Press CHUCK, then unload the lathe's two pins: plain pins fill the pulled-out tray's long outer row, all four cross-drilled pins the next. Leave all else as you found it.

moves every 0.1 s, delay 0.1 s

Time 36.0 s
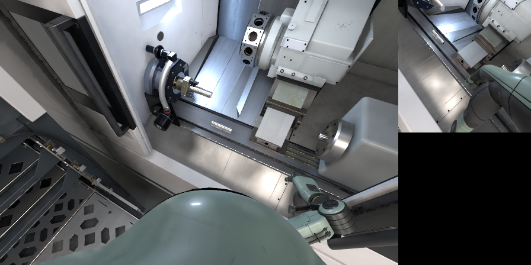C555 R593694307500600500517500599115t519487648i527625649m505626650r484626645e516666250 E510555

hold
E508500
E530499
E561497
E594496
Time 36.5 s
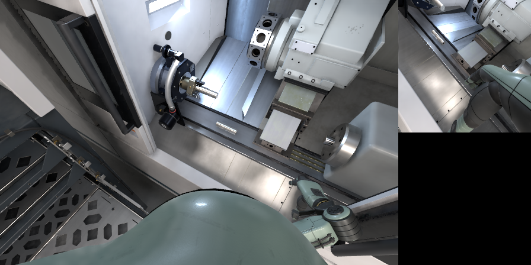C555 R601695296500600500527500596115t519487648i527625649m505626650r484626645e518666247 E516555

E621495
E639494
E646494
E641494
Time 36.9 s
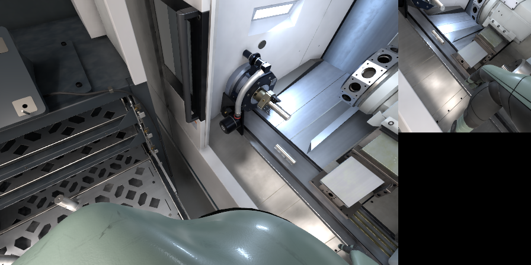C554 R619695241500600500569500573115t519487648i527625649m505626650r484626645e523666236 E544553

E624494
E597496
E562497
hold
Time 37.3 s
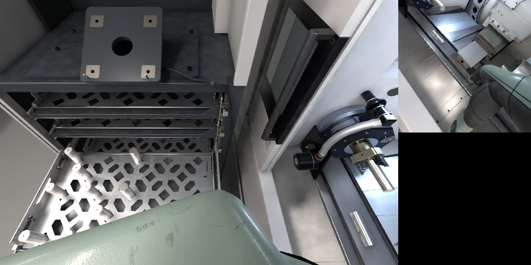C553 R606695177500600500597500526115t519487648i527625649m505626650r484626645e522667222 E576552

hold
hold
hold
hold
hold
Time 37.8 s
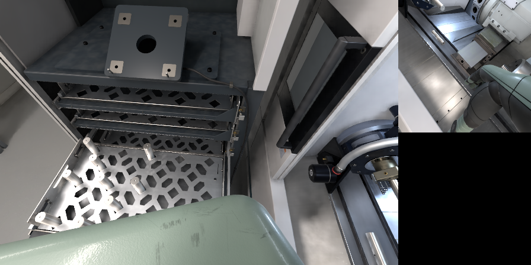C552 R604695172500600500598500522115t519487648i527625649m505626650r484626645e522667221 E578552

hold
E493499
E478496
E456491
E431486
E407481
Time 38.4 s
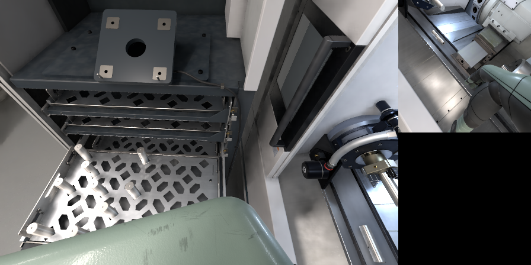C551 R610696184500600500595500533115t519487648i527625649m505626650r484626645e523667224 E571551

E384476
E365472
E348468
E335466
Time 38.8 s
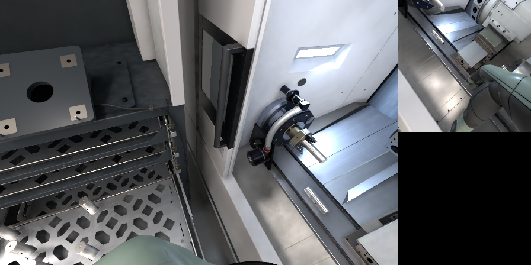C545 R618698243500600500567500575115t519487648i527625649m505626650r484626645e523669235 E542545

E326464
E322463
E323463
E328464
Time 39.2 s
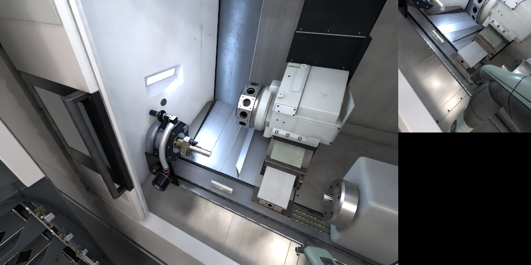C537 R585701313500600500507500600115t519487648i527625649m505626650r484626645e514672248 E504537

E336466
E348469
E365472
E385477
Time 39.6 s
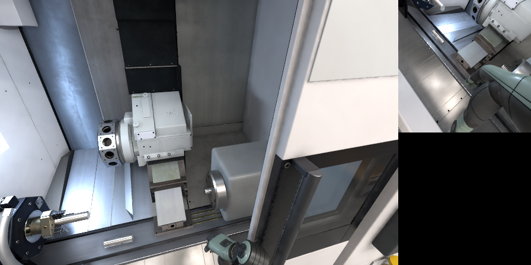C528 R497705348500600500433500574115t519487648i527625649m505626650r484626645e495676253 E458527

E409481
E434486
E460492
hold
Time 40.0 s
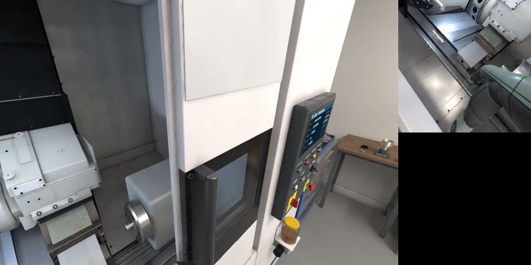C523 R454706340500600500411500545115t519487648i527625649m505626650r484626645e487678250 E437523

hold
hold
hold
hold
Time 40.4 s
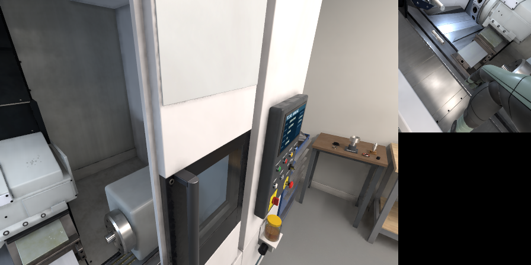C523 R447706336500600500408500539115t519487648i527625649m505626650r484626645e485678249 E433522

hold
R501505494499500500500
R501512486497500500500
R502519475494500499500
R503524467493500499500
R504527463492500499500
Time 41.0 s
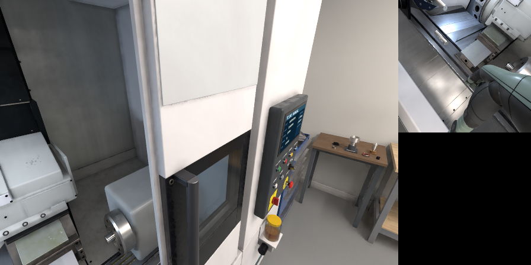C523 R447711330501600495408502539115t519487648i527625649m505626650r484626645e486678244 E433522

R504525464492500499500
R503519471494500500500
R502512481496500500500
R501506491
